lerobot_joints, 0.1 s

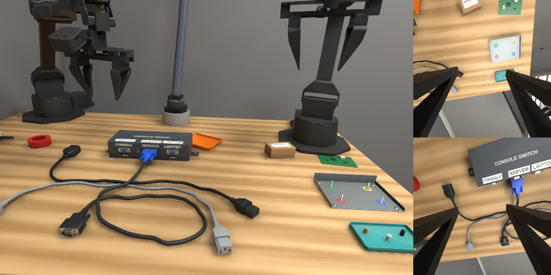R joints 55 33 50 -1 99 56, 350 -56 174, -1 -4 -100, 2 100 -4, 66. L joints 15 -7 90 -2 100 12, 359 396 265, -5 5 -100, 5 100 5, 66. Camera 880 300 310, -91 -19 -37, -21 98 3
{"right_j1.pos": 55.3, "right_j2.pos": 33.5, "right_j3.pos": 50.3, "right_j4.pos": -0.6, "right_j5.pos": 98.7, "right_j6.pos": 56.5, "right_grip.pos": 100, "left_j1.pos": 15.3, "left_j2.pos": -7.2, "left_j3.pos": 90.5, "left_j4.pos": -2.1, "left_j5.pos": 100.0, "left_j6.pos": 12.3, "left_grip.pos": 100}

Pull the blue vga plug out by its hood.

{"right_j1.pos": 55.3, "right_j2.pos": 33.5, "right_j3.pos": 50.3, "right_j4.pos": -0.6, "right_j5.pos": 98.7, "right_j6.pos": 56.5, "right_grip.pos": 100, "left_j1.pos": 15.3, "left_j2.pos": -7.2, "left_j3.pos": 90.5, "left_j4.pos": -2.1, "left_j5.pos": 100.0, "left_j6.pos": 12.3, "left_grip.pos": 89}
